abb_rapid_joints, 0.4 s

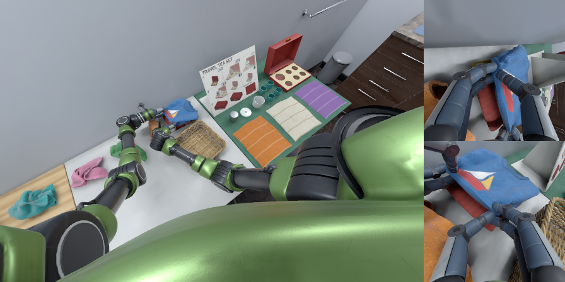R joints -45 20 73 -31 -51 141, 614 89 848, 66 -49 -56, -38 -87 32, 0, tips 0 -7 142, 12 4 147, -12 -3 143. L joints 10 28 50 89 -76 55, 730 134 847, 53 -56 -64, -2 -76 65, 0, tips 0 9 145, 12 -4 146, -12 -4 146. Torso joints 618. Base. Camera 94 -15 1602, 42 -12 -90, -27 -96 0
T_ROB_R: MoveAbsJ [-45.1,19.6,73.0,-31.4,-50.9,141.3], vmax, fine, tool0;
T_ROB_R: g_MoveTo 0.0;
T_ROB_R: Set_thumb [0.0,-6.9,142.1];
T_ROB_R: Set_index [11.5,4.4,146.7];
T_ROB_R: Set_middle [-11.5,-3.2,143.2];
T_ROB_L: MoveAbsJ [9.8,28.4,50.5,88.8,-76.3,55.0], vmax, fine, tool0;
T_ROB_L: g_MoveTo 0.0;
T_ROB_L: Set_thumb [0.0,9.4,144.6];
T_ROB_L: Set_index [11.5,-3.8,145.9];
T_ROB_L: Set_middle [-11.5,-4.2,146.1];
Set_torso [618.0];
Set_base [0.0,0.0,0.0];

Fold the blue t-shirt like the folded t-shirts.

T_ROB_R: MoveAbsJ [-46.3,20.1,72.0,-32.5,-51.1,142.9], vmax, fine, tool0;
T_ROB_R: g_MoveTo 0.1;
T_ROB_R: Set_thumb [0.0,13.9,130.1];
T_ROB_R: Set_index [11.5,-17.7,134.0];
T_ROB_R: Set_middle [-11.5,-17.0,134.5];
T_ROB_L: MoveAbsJ [10.9,27.9,50.7,88.6,-77.5,54.8], vmax, fine, tool0;
T_ROB_L: Set_thumb [0.0,-17.1,128.7];
T_ROB_L: Set_index [11.5,16.6,134.1];
T_ROB_L: Set_middle [-11.5,16.2,134.6];
Set_base [-0.1,-0.1,0.0];
